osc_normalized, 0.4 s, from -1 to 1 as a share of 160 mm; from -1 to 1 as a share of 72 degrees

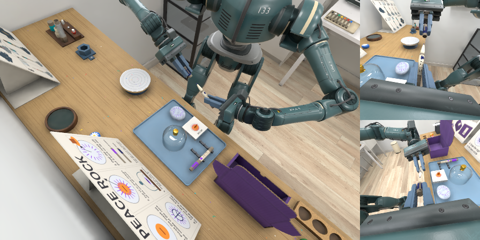R 389 -101 163, 20 84 -51, 97 -23 0, 14. L 424 15 112, -18 -93 -31, -95 25 -17, 12. Base. Camera 925 64 743, -50 -14 -86, -43 90 10

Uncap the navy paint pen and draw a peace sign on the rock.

[-0.161, -0.392, 0.085, 0.000, 0.000, 0.000, 1.00, 0.086, 0.008, 0.085, 0.106, -0.466, -0.093, 0.99, 0.000, 0.000, 0.000]
